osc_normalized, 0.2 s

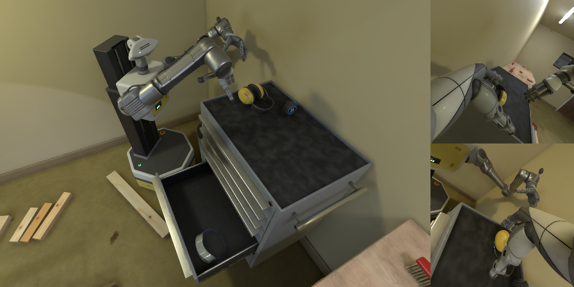R 621 -165 1101, 31 16 -94, -37 93 3, 104, tips 9 -10 133, 25 110 136, 7 112 136, -11 113 132. L 562 84 1142, 0 -91 -40, -99 4 -10, 104, tips 9 10 133, 25 -112 135, 7 -113 135, -11 -113 131. Camera 825 -960 1660, -21 63 -75, 95 32 0

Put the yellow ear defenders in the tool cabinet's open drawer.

[0.080, 0.189, -0.007, -0.047, -0.050, 0.221, -1.00, 0.000, 0.000, 0.000, 0.000, 0.000, 0.000, 0.000, 0.000, 0.000, 0.000, 0.000, 0.000, 0.000, 0.002, 0.000, 0.000, 0.000, 0.000, -1.00, 0.000, 0.000, 0.000, 0.000, 0.000, 0.000, 0.000, 0.000, 0.000, 0.000, 0.000, 0.000]
